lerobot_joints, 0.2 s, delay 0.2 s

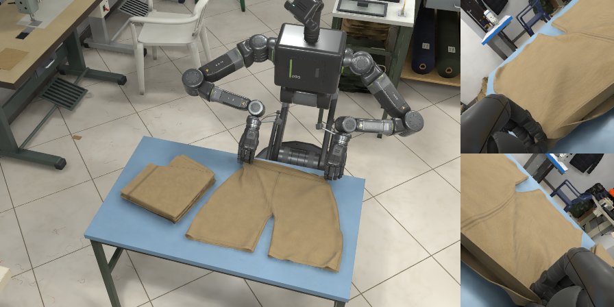R joints 79 50 -94 131 18 -81 84, 466 -158 24, 18 -7 -98, 98 7 18, 0, tips 16 40 124, 22 53 126, 3 47 125, -12 47 122, -28 86 110. L joints 41 50 -49 131 18 -77 57, 469 177 24, 18 -2 -98, -98 10 -18, 0, tips 18 -49 120, 21 -62 126, 4 -53 124, -12 -51 122, -28 -53 109. Torso joints 172. Base. Camera 1973 185 1565, -69 -20 -70, -27 96 -1
{"right_j1.pos": 79.0, "right_j2.pos": 50.2, "right_j3.pos": -94.1, "right_j4.pos": 131.0, "right_j5.pos": 18.3, "right_j6.pos": -81.2, "right_j7.pos": 83.8, "right_grip.pos": 0, "right_thumb_x.pos": 16.3, "right_thumb_y.pos": 39.8, "right_thumb_z.pos": 123.7, "right_index_x.pos": 22.2, "right_index_y.pos": 52.6, "right_index_z.pos": 126.4, "right_middle_x.pos": 3.3, "right_middle_y.pos": 47.4, "right_middle_z.pos": 125.5, "right_ring_x.pos": -12.0, "right_ring_y.pos": 47.1, "right_ring_z.pos": 121.8, "right_little_x.pos": -27.9, "right_little_y.pos": 86.3, "right_little_z.pos": 110.1, "left_j1.pos": 40.9, "left_j2.pos": 49.9, "left_j3.pos": -49.1, "left_j4.pos": 131.0, "left_j5.pos": 17.7, "left_j6.pos": -77.2, "left_j7.pos": 57.1, "left_grip.pos": 0, "left_thumb_x.pos": 18.3, "left_thumb_y.pos": -49.3, "left_thumb_z.pos": 120.3, "left_index_x.pos": 20.5, "left_index_y.pos": -62.0, "left_index_z.pos": 126.4, "left_middle_x.pos": 4.3, "left_middle_y.pos": -52.9, "left_middle_z.pos": 124.1, "left_ring_x.pos": -12.2, "left_ring_y.pos": -51.1, "left_ring_z.pos": 121.6, "left_little_x.pos": -27.9, "left_little_y.pos": -52.9, "left_little_z.pos": 109.2, "t1.pos": 171.9, "forward.pos": 0.0, "left.pos": 0.0, "turn_left.pos": 0.0}

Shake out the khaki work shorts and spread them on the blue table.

{"right_j1.pos": 78.8, "right_j2.pos": 51.0, "right_j3.pos": -94.1, "right_j4.pos": 131.8, "right_j5.pos": 18.3, "right_j6.pos": -81.1, "right_j7.pos": 83.7, "right_grip.pos": 8, "right_thumb_x.pos": 14.7, "right_thumb_y.pos": 33.1, "right_thumb_z.pos": 124.3, "right_index_x.pos": 21.9, "right_index_y.pos": 62.5, "right_index_z.pos": 125.8, "right_middle_x.pos": 3.6, "right_middle_y.pos": 61.3, "right_middle_z.pos": 125.3, "right_ring_x.pos": -12.6, "right_ring_y.pos": 56.9, "right_ring_z.pos": 121.6, "right_little_x.pos": -28.1, "right_little_y.pos": 63.3, "right_little_z.pos": 110.4, "left_j1.pos": 40.5, "left_j2.pos": 50.4, "left_j3.pos": -49.1, "left_j4.pos": 131.2, "left_j5.pos": 17.7, "left_j6.pos": -77.0, "left_j7.pos": 57.3, "left_grip.pos": 17, "left_thumb_x.pos": 14.4, "left_thumb_y.pos": -26.4, "left_thumb_z.pos": 124.7, "left_index_x.pos": 21.6, "left_index_y.pos": -63.3, "left_index_z.pos": 125.6, "left_middle_x.pos": 4.0, "left_middle_y.pos": -65.6, "left_middle_z.pos": 125.5, "left_ring_x.pos": -12.2, "left_ring_y.pos": -62.9, "left_ring_z.pos": 121.5, "left_little_x.pos": -27.9, "left_little_y.pos": -64.5, "left_little_z.pos": 109.2, "t1.pos": 171.8, "forward.pos": 0.0, "left.pos": 0.0, "turn_left.pos": 0.0}
